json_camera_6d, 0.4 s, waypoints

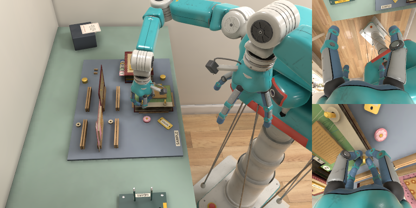R -54 -6 1108, -4 66 75, -95 21 -23, 14, tips 0 -14 123, 14 0 123, 0 14 123, -14 0 123. L 199 0 655, -3 66 75, -65 -58 48, 126, tips 0 73 123, 73 0 123, 0 -73 123, -73 0 123. Base. Camera 883, 3 -66 -75
{"right": {"position": [-0.054, -0.006, 1.108], "rotation": [0.308, 0.723, -0.618, -0.951, 0.208, -0.230], "gripper": 0.014, "thumb": [0.000, -0.014, 0.123], "index": [0.014, 0.000, 0.123], "middle": [0.000, 0.014, 0.123], "ring": [-0.014, 0.000, 0.123]}, "left": {"position": [0.199, 0.000, 0.655], "rotation": [-0.757, 0.476, -0.447, -0.653, -0.584, 0.482], "gripper": 0.126, "thumb": [0.000, 0.073, 0.123], "index": [0.073, 0.000, 0.123], "middle": [0.000, -0.073, 0.123], "ring": [-0.073, 0.000, 0.123]}, "base": [0.000, 0.000, 0.000]}

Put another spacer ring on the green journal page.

{"right": {"position": [-0.054, -0.005, 1.108], "rotation": [0.308, 0.724, -0.617, -0.951, 0.209, -0.229], "gripper": 0.020, "thumb": [0.000, -0.018, 0.123], "index": [0.017, 0.000, 0.123], "middle": [0.000, 0.017, 0.123], "ring": [-0.017, 0.000, 0.123]}, "left": {"position": [0.199, -0.001, 0.656], "rotation": [-0.757, 0.476, -0.447, -0.653, -0.584, 0.482], "gripper": 0.126, "thumb": [0.000, 0.073, 0.123], "index": [0.073, 0.000, 0.123], "middle": [0.000, -0.073, 0.123], "ring": [-0.073, 0.000, 0.123]}, "base": [0.000, 0.000, 0.000]}
